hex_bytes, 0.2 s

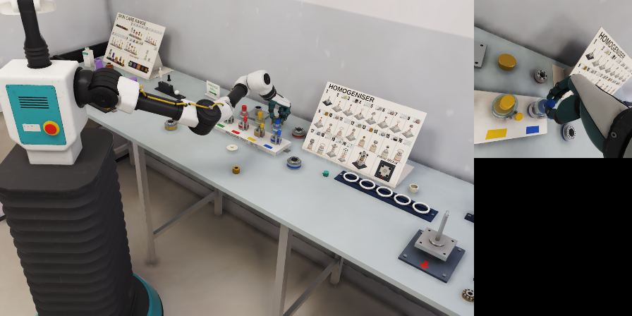R 187 886 1651, 0 100 0, 91 0 42, 13, tips 15 32 124, 24 61 126, 6 60 125, -10 43 56, -22 42 51. Base. Camera 1017, 1 55 84, 100 -2 0

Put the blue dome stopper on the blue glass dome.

8007F97E3800800800FFF800800800800800800800800800800800800800800800800800800
